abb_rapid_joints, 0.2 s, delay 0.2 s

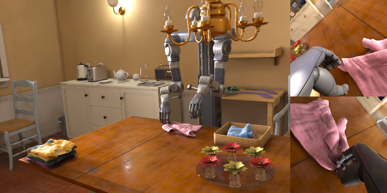R joints -61 7 45 86 4 -51 -15, 472 -23 776, 6 3 -100, 88 48 6, 0, tips 15 47 121, 22 59 126, 3 57 124, -13 52 122, -28 55 110. L joints -16 12 25 98 1 -68 -9, 524 222 868, 8 0 -100, -100 -1 -8, 50, tips 15 -14 124, 21 -79 125, 4 -79 125, -12 -79 122, -27 -82 110. Torso joints 629. Base. Camera 2075 1107 1362, -76 -62 -19, -62 78 -7
T_ROB_R: MoveAbsJ [-61.4,7.5,44.7,85.9,4.5,-51.5,-14.9], vmax, fine, tool0;
T_ROB_R: g_MoveTo 0.0;
T_ROB_R: Set_thumb [14.7,47.2,120.7];
T_ROB_R: Set_index [22.4,58.8,125.9];
T_ROB_R: Set_middle [2.8,56.9,124.1];
T_ROB_R: Set_ring [-12.6,52.4,121.6];
T_ROB_R: Set_little [-27.5,54.5,109.6];
T_ROB_L: MoveAbsJ [-16.4,11.9,24.6,97.8,1.5,-67.6,-9.3], vmax, fine, tool0;
T_ROB_L: g_MoveTo 49.8;
T_ROB_L: Set_thumb [14.7,-14.4,124.1];
T_ROB_L: Set_index [21.1,-79.0,125.5];
T_ROB_L: Set_middle [4.0,-79.3,125.1];
T_ROB_L: Set_ring [-12.3,-79.5,121.8];
T_ROB_L: Set_little [-27.4,-82.1,109.6];
Set_torso [628.5];
Set_base [0.0,0.0,0.0];

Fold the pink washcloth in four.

T_ROB_R: MoveAbsJ [-61.3,7.6,44.8,85.3,4.4,-51.5,-15.2], vmax, fine, tool0;
T_ROB_R: Set_thumb [21.2,79.7,99.2];
T_ROB_R: Set_index [19.5,31.8,112.9];
T_ROB_R: Set_middle [4.6,46.0,119.3];
T_ROB_R: Set_ring [-12.6,51.8,121.6];
T_ROB_R: Set_little [-27.5,54.0,109.6];
T_ROB_L: MoveAbsJ [-21.2,1.0,21.6,106.7,-1.5,-67.3,1.8], vmax, fine, tool0;
T_ROB_L: g_MoveTo 50.1;
T_ROB_L: Set_thumb [14.9,-14.1,124.1];
T_ROB_L: Set_index [21.0,-79.1,125.5];
T_ROB_L: Set_middle [4.0,-79.4,125.0];
T_ROB_L: Set_little [-27.3,-82.3,109.5];
